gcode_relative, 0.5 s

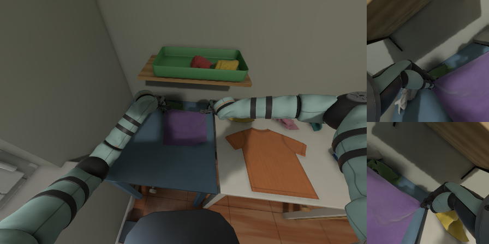R 607 -160 883, 21 17 -96, 96 -22 17, 0, tips 12 48 100, 18 37 103, 4 43 105. L 647 63 883, 16 -22 -96, -98 5 -17, 0, tips 12 -38 105, 20 -42 106, 4 -39 105. Base. Head -3 41. Camera 154 -5 1346, 65 -4 -76, -5 -100 1

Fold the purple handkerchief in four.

T1 G91 G1 X4.5 Y-0.9 Z-4.8
T2 G91 G1 X5.2 Y-0.7 Z-4.9
